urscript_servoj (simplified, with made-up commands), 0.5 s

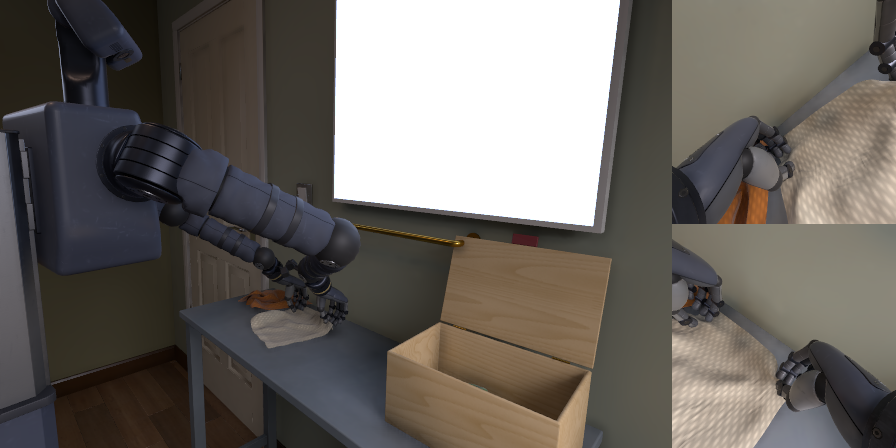R joints 62 27 -97 78 28 -46 86, 616 -98 38, 3 14 -99, 100 -5 2, 0, tips 16 44 121, 21 59 124, 5 58 124, -13 56 122, -27 57 109. L joints 64 17 -102 56 38 -32 62, 668 82 14, 5 -1 -100, -97 22 -6, 13, tips 15 -36 123, 21 -63 125, 4 -65 125, -12 -63 121, -28 -66 109. Torso joints 801. Camera -224 -815 506, 77 62 -15, 63 -77 1
right: servoj([1.0820, 0.4772, -1.6877, 1.3559, 0.4821, -0.8111, 1.4936])
right: rq_move(255)
right: set_thumb([0.016, 0.044, 0.121])
right: set_index([0.021, 0.059, 0.124])
right: set_middle([0.005, 0.058, 0.124])
right: set_ring([-0.013, 0.056, 0.122])
right: set_little([-0.027, 0.057, 0.109])
left: servoj([1.1228, 0.2904, -1.7852, 0.9850, 0.6559, -0.5565, 1.0900])
left: rq_move(220)
left: set_thumb([0.015, -0.036, 0.123])
left: set_index([0.021, -0.063, 0.125])
left: set_middle([0.004, -0.065, 0.125])
left: set_ring([-0.012, -0.063, 0.121])
left: set_little([-0.028, -0.066, 0.109])
set_torso([0.801])

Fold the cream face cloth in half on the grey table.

right: servoj([1.0826, 0.4770, -1.6877, 1.3554, 0.4834, -0.8109, 1.4927])
right: set_thumb([0.017, 0.053, 0.117])
right: set_index([0.021, 0.050, 0.121])
right: set_middle([0.005, 0.056, 0.123])
left: servoj([1.1189, 0.2901, -1.7875, 0.9826, 0.6587, -0.5563, 1.0880])
left: rq_move(255)
left: set_thumb([0.017, -0.052, 0.117])
left: set_index([0.021, -0.053, 0.122])
left: set_middle([0.004, -0.059, 0.123])
left: set_ring([-0.013, -0.059, 0.121])
left: set_little([-0.027, -0.062, 0.109])
